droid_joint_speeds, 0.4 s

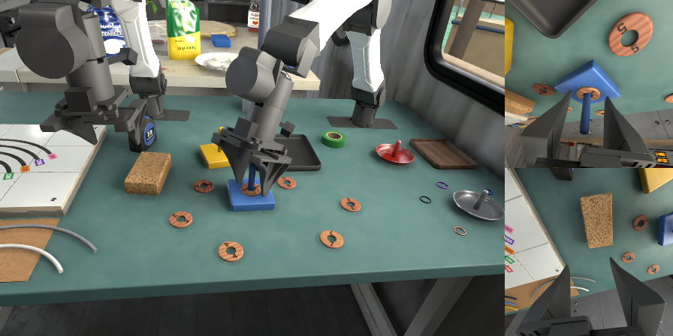R joints 1 25 75 78 87 2, 407 -286 115, 2 5 -100, 2 100 5, 69. L joints 45 38 76 40 92 1, 419 -48 32, 34 -29 -89, 69 73 2, 58. Camera 904 -108 391, -83 10 -55, 7 100 7

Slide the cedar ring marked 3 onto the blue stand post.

[0.32, -0.03, 0.23, -0.62, 0.02, 0.00, 0.19, -0.03, -0.41, 0.00, 0.51, 0.00, 0.03, 0.23]
